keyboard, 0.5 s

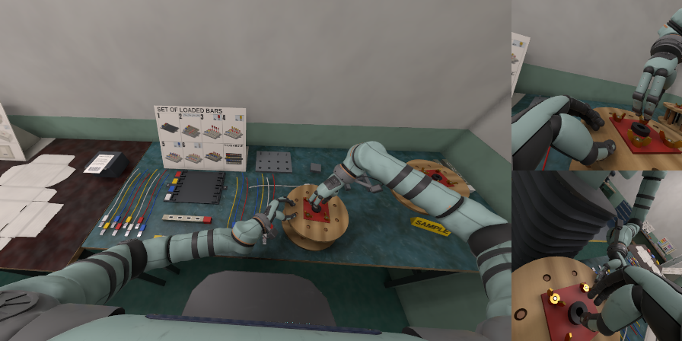R 215 507 289, 0 100 0, -94 0 -33, 19, tips 13 24 104, 20 56 105, 5 56 105. L 127 545 280, 89 44 8, 0 18 -98, 25, tips 17 -23 104, 20 -60 105, 8 -62 105. Base. Head 3 49. Camera 662, 0 76 65, 100 0 0

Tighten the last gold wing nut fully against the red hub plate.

R> a23 f3 w32 q30 L> a1 w1 z3
